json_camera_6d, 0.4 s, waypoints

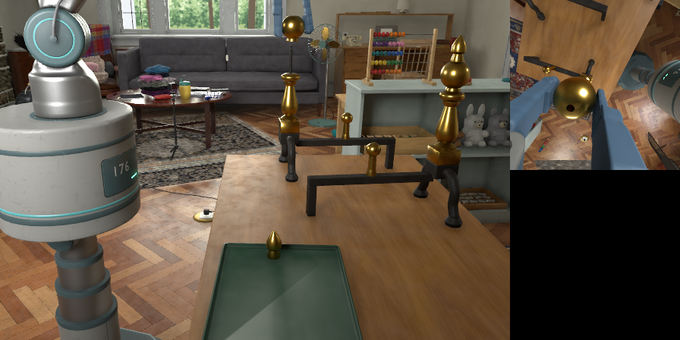R 65 -339 1128, 1 94 33, -99 4 -9, 58. Base. Camera 439, 0 -94 -34
{"arm": {"position": [0.065, -0.339, 1.128], "rotation": [0.100, 0.326, -0.940, -0.995, 0.038, -0.093], "gripper": 0.058}, "base": [0.000, 0.000, 0.000]}

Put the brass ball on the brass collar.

{"arm": {"position": [0.066, -0.362, 1.171], "rotation": [0.104, 0.334, -0.937, -0.995, 0.036, -0.098], "gripper": 0.048}, "base": [0.000, 0.000, 0.000]}
